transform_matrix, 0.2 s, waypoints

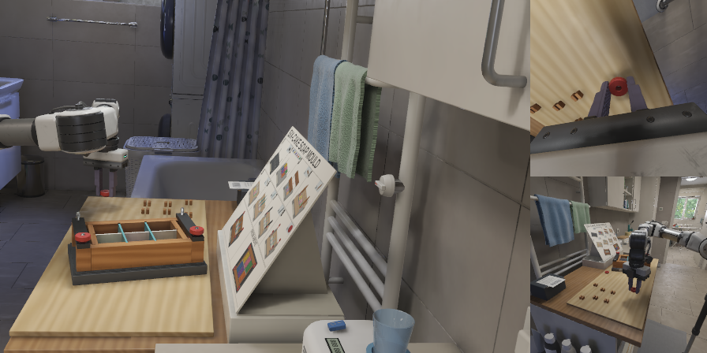R 557 193 71, 1 1 -100, -95 31 0, 27. Camera 760 -1424 552, 14 96 -25, 99 -13 7
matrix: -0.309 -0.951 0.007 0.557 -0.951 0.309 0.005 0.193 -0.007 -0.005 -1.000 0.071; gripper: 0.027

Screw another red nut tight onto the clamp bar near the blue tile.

matrix: 0.016 -1.000 0.002 0.589 -1.000 -0.016 -0.002 0.153 0.002 -0.002 -1.000 0.087; gripper: 0.000
